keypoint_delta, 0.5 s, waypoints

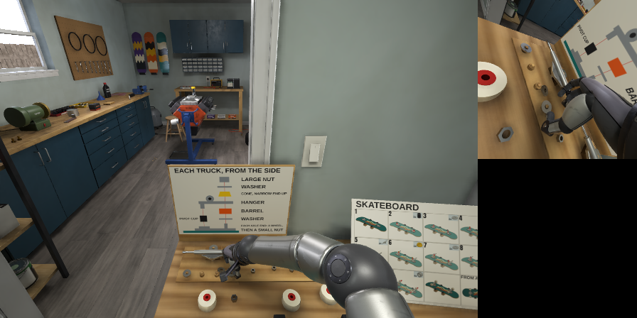R -26 626 483, 0 100 0, -50 0 87, 23, tips 13 15 91, 14 64 92, 6 37 63, -9 33 55. Base. Head 0 25. Camera 675, 0 43 90, 100 0 0

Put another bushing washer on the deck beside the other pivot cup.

R498535508501501501501501501t500500500i500501500m500500501r500500500 B500500500
